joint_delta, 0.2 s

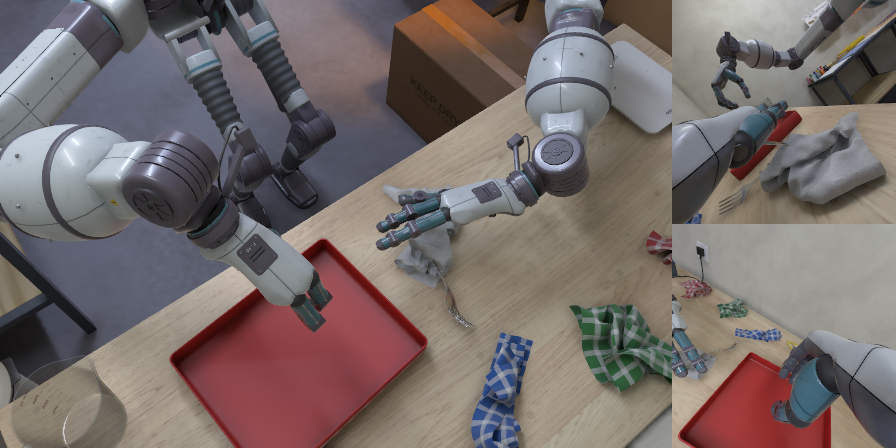R joints 121 65 -61 104 83 -77 31, 771 -324 1045, -3 17 -98, 98 18 0, 40, tips 21 28 153, 30 88 154, 6 88 154. L joints 125 36 -96 84 153 -54 -86, 768 -41 871, -3 -47 -88, 27 85 -46, 35, tips 73 -128 91, 37 -177 119, 6 -190 126. Torso joints 277. Base. Camera 1069 -467 1790, -41 29 -87, 58 82 0

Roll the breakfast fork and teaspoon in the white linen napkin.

R500500500500500500500501t500500500m500500500 L493492505488500498495501t501501500 B500500500
